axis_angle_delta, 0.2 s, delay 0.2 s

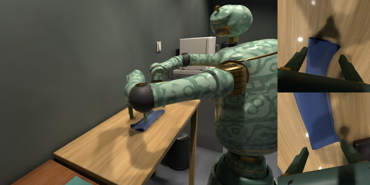R 492 11 61, 1 1 -100, 100 -1 1, 76. L 496 230 60, 0 -1 -100, 100 -1 0, 76. Base. Camera 53 897 448, 52 -80 -30, -85 -52 -6

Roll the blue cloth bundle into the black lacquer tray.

right position: -0.5 -0.2 -0.1; rotation: -0.36 0.92 -0.16 0.5
left position: -0.6 0.2 -0.1; rotation: 0.06 1.00 0.04 0.5
